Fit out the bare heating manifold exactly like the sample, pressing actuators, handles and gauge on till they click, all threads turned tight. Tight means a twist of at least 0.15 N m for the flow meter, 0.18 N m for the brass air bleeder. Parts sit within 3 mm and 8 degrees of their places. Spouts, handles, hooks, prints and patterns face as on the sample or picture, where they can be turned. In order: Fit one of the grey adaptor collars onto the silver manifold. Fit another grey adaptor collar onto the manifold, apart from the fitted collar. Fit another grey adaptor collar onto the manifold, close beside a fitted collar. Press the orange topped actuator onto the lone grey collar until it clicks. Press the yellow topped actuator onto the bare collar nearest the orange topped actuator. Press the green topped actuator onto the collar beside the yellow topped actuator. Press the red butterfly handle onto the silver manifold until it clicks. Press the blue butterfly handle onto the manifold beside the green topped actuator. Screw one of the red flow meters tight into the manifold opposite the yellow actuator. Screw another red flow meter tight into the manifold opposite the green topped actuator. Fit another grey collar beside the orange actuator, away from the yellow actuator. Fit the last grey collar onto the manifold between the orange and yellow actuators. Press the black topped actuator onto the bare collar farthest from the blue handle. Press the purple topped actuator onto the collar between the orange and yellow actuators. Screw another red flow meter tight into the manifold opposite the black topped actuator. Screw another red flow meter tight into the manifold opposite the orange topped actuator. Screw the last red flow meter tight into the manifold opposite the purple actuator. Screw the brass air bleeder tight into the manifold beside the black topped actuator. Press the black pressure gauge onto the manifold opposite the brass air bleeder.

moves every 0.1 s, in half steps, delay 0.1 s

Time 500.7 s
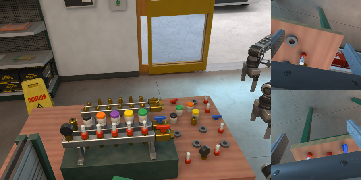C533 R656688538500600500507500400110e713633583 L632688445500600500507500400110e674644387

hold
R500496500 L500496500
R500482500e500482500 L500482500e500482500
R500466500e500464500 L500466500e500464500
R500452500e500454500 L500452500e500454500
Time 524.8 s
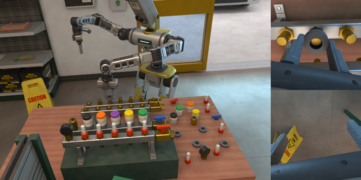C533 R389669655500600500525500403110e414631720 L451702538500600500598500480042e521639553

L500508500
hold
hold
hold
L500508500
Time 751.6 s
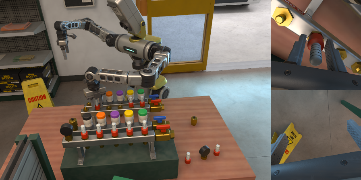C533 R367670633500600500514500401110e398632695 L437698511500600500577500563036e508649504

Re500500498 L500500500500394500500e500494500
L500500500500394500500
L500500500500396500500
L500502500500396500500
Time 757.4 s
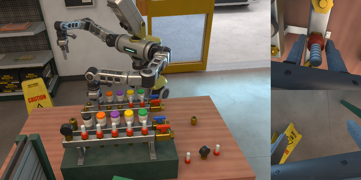C533 R367669633500600500514500401110e398632695 L437698511500600500499500400037e508649504

L500500498500454500500
L500500498500408500500e502494500
L500500500500390500500
L500498500500388500500
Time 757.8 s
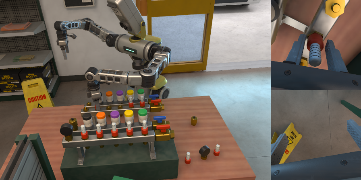C533 R367669633500600500514500401110e398632695 L437698511500600500550500413037e509648504

L500500500500388500500
L500500500500388500500
L500500502500388500500
L500500500500388500500
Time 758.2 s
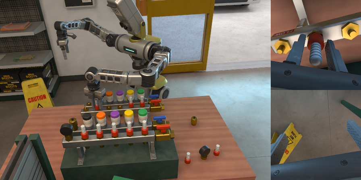C533 R367669633500600500514500401110e398632695 L437698511500600500598500479037e508648504

L500500500500388500500
L500498500500396500500
L500480500500434500500
L500458500500476500500
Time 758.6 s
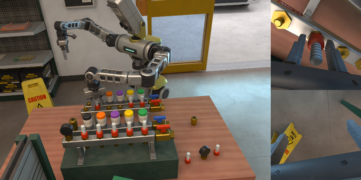C533 R367670633500600500514500401110e398632695 L437697511500600500589500546037e508648504

L500432500500496500500
L502416500500500500510
L510424499
L524446495500498500500
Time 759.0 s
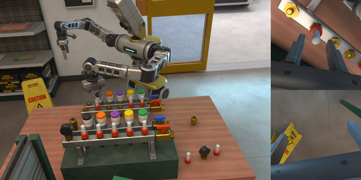C533 R367670633500600500514500401110e398632695 L438681511500600500588500548047e508640504

L555472486
L584488476500496500500e582492476
Re504494500 L601498472500494500500e600498474
L605502472500494500500
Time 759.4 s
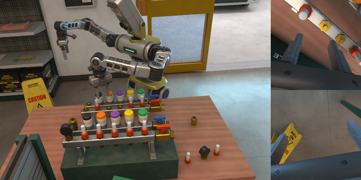C533 R367670633500600500514500401110e399632695 L454677507499600499586501551047e524639500

L605506472502494498500
L605508472502494498500
L605508470500494500500
L605508468500494500500
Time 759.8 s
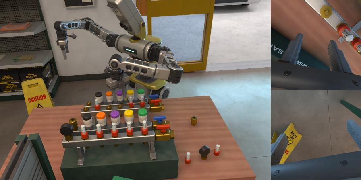C533 R367670633500600500514500401110e399632695 L477679501499600500584501555047e547642500

L603508466500494498500
L603510466500494498500
L602510464500494498500
L602508462500494500500
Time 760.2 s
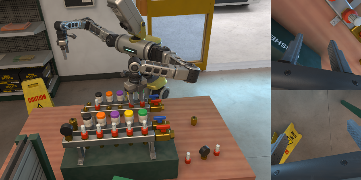C533 R367670633500600500514500401110e399632695 L499681494500600499581500558047e568645506

L600508460500494500500
L600508458500494498500
L600508456502492498500
L599508454500492500500
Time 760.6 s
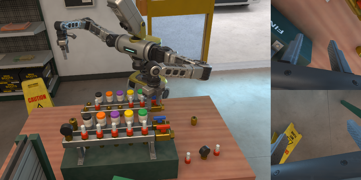C533 R367670633500600500514500401110e399632695 L521682485500600500578500562047e583648516

L599508452500494500500
L597508452500494500500
L595508449500494498500
L594510447500492498500
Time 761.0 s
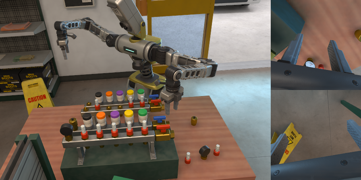C533 R367669633500600500514500401110e399632695 L542684475500600500575500566047e592648524

L594510447500492500500
L594508447498494500500
L594510445498494498500
L592514443500494498500
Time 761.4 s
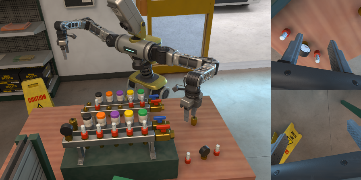C533 R367669633500600500514500401110e399632695 L563686463500600500571500570047e594648526

L590520441500494500500
L586530444498494500500
L579546449498494498500
L569560454500496498500
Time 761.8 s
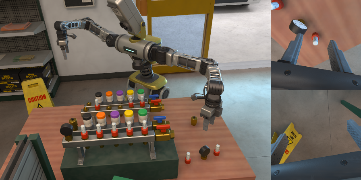C533 R367669633500600500514500401110e399632695 L582693452499600500568500573047e591648523

L552570462500496498500
L533574474498496498500
L514560486
L504540496498498500500
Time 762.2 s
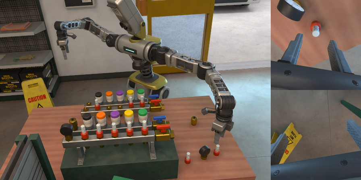C533 R367669633500600500514500401110e399632695 L591707447500600500566500575047e586650518

L498520498
hold
hold
hold
L500520500
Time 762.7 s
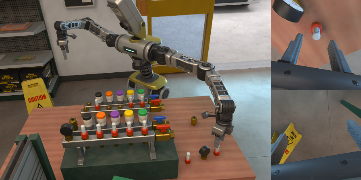C533 R367669633500600500514500401110e399632695 L591710446500600500566500575047e586651518

L500544500
L500562500
L500566502
L500556502
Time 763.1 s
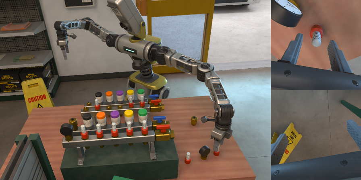C533 R367669633500600500514500401110e399632695 L591720446500600500566500575047e585653517

L500542500
L500524500
L500510500500500500460
L498504500500500500460
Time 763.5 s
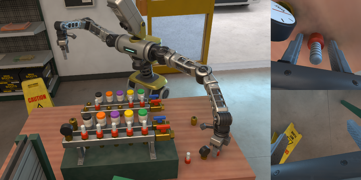C533 R367669633500600500514500401110e399632695 L591728447500600500566500575047e584654516

L498502500502500500464
hold
L500502500500500500500
hold
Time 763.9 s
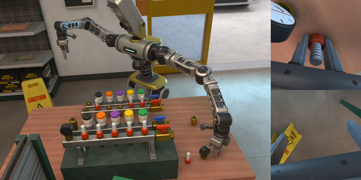C533 R367670633500600500514500401110e399632695 L591728447500600500566500575028e583654516

hold
hold
hold
L500482500500496500500
L498460500500492500500
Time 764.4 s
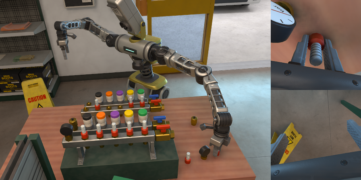C533 R367670633500600500514500401110e399632695 L591726447500600500565500576028e584654516

L494428503500484500500
L491406507500476500500
L482396514500472500500
L470398522502472500500
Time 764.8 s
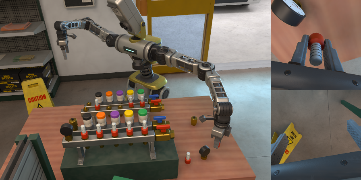C533 R367669633500600500514500401110e399632695 L588708448500600499552500585028e588650521

L457408531502472500500
L444420541500470500500
L431438550500468500500
L422456557502468502500
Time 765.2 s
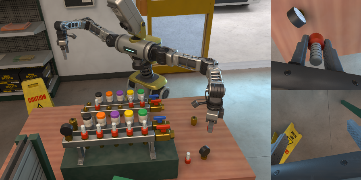C533 R367669633500600500514500401110e399632695 L577690456501600499532501595028e593647526

L414476560502468502500
L409490563502466502500e512502513
L407498563502466502500e505504505
L406502561502466502500e498504496
